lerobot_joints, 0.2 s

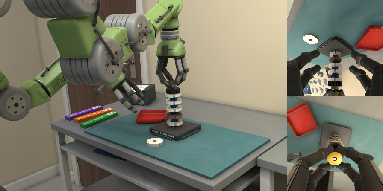R joints -22 25 66 15 130 134 -133, 586 3 1068, 0 0 -100, 27 -96 0, 5, tips 20 -10 145, 18 11 146, -18 7 145, -18 -9 145. L joints 0 -27 49 97 61 -109 -94, 497 89 1008, 44 -43 -79, 70 71 0, 65, tips 18 41 146, 18 -41 146, -18 -41 146, -18 41 146. Torso joints 800. Base. Camera -279 -789 1353, 65 71 -27, 72 -69 -7
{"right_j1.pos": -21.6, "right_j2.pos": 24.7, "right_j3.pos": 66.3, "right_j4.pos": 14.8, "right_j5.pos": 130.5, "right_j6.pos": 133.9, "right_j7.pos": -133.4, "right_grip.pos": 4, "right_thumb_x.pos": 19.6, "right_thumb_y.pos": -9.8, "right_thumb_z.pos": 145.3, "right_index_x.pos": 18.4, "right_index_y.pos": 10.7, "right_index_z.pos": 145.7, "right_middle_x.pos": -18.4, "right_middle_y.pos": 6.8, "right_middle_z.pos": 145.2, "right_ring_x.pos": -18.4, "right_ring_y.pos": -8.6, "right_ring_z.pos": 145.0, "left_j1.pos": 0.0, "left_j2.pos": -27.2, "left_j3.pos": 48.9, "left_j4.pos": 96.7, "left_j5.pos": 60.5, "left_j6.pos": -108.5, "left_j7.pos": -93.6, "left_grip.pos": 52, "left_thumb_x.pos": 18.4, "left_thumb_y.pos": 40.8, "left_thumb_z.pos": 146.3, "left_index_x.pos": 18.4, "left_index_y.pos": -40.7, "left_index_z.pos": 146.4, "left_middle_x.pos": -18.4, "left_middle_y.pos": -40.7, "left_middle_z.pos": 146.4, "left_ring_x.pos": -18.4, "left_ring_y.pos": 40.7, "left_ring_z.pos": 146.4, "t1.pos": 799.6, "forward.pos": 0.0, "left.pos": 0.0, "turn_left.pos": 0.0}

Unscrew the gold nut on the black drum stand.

{"right_j1.pos": -21.6, "right_j2.pos": 25.3, "right_j3.pos": 66.3, "right_j4.pos": 14.3, "right_j5.pos": 130.2, "right_j6.pos": 134.1, "right_j7.pos": -145.3, "right_grip.pos": 0, "right_thumb_x.pos": 18.4, "right_thumb_y.pos": -1.5, "right_thumb_z.pos": 141.4, "right_index_x.pos": 18.4, "right_index_y.pos": -2.6, "right_index_z.pos": 139.7, "right_middle_x.pos": -18.4, "right_middle_y.pos": -4.8, "right_middle_z.pos": 139.5, "right_ring_x.pos": -18.4, "right_ring_y.pos": 2.7, "right_ring_z.pos": 139.8, "left_j1.pos": 0.0, "left_j2.pos": -27.2, "left_j3.pos": 49.0, "left_j4.pos": 96.7, "left_j5.pos": 60.5, "left_j6.pos": -108.6, "left_j7.pos": -93.5, "left_grip.pos": 52, "left_thumb_x.pos": 18.4, "left_thumb_y.pos": 40.9, "left_thumb_z.pos": 146.3, "left_index_x.pos": 18.4, "left_index_y.pos": -40.6, "left_index_z.pos": 146.4, "left_middle_x.pos": -18.4, "left_middle_y.pos": -40.6, "left_middle_z.pos": 146.4, "left_ring_x.pos": -18.4, "left_ring_y.pos": 40.6, "left_ring_z.pos": 146.4, "t1.pos": 799.0, "forward.pos": 0.0, "left.pos": 0.0, "turn_left.pos": 0.0}
